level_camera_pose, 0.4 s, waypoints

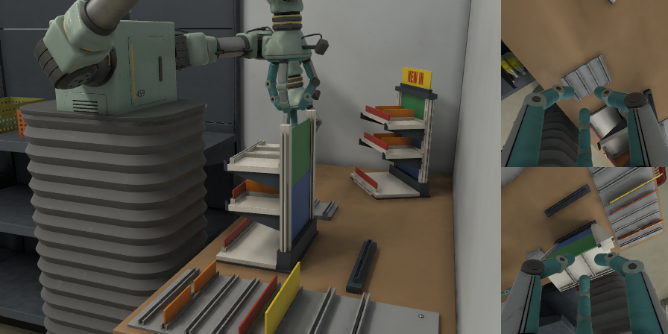R 82 147 1070, 5 100 -2, -98 5 -21, 36, tips 0 -26 146, 22 13 146, -22 13 146. L 147 301 1452, 18 98 -7, 93 -19 -32, 36, tips 0 26 147, 23 -13 146, -23 -13 146. Base. Camera 1260, 0 25 97, 100 0 0
R520537518505600498402505479036t500500500i500500500m500500500 L537575613518598493593481468036t500500500i500500500m500500500 B500500500

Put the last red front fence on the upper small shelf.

R516536505507600497425504434037i501500500 L537575613518598493593481468037
